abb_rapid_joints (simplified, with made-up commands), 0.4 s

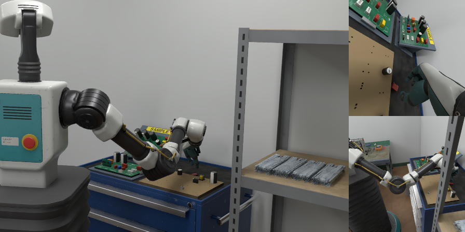R joints 33 34 76 41 -68 -46, 591 -483 44, 21 -29 -93, 86 51 4, 17, tips 15 25 124, 15 69 126, 7 44 74, -10 40 66, -21 39 60. Torso joints 452. Base. Camera -1264 -537 590, 98 8 -18, 8 -100 3
MoveAbsJ [32.7,34.4,75.7,41.4,-68.1,-46.2], v10, fine, tool0;
g_MoveTo 16.6;
Set_thumb [14.9,24.9,123.9];
Set_index [15.0,69.3,125.6];
Set_middle [6.5,43.8,74.2];
Set_ring [-9.7,40.0,65.9];
Set_little [-21.5,38.8,59.7];
Set_torso [452.1];
Set_base [0.0,0.0,0.0];

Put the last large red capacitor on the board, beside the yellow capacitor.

MoveAbsJ [32.0,33.4,72.4,42.1,-64.9,-50.5], v80, fine, tool0;
g_MoveTo 15.6;
Set_thumb [14.8,25.5,123.9];
Set_index [15.2,69.4,125.5];
Set_middle [6.5,43.9,74.0];
Set_ring [-9.7,39.9,65.9];
Set_little [-21.3,38.8,59.7];
Set_base [0.0,0.2,0.0];
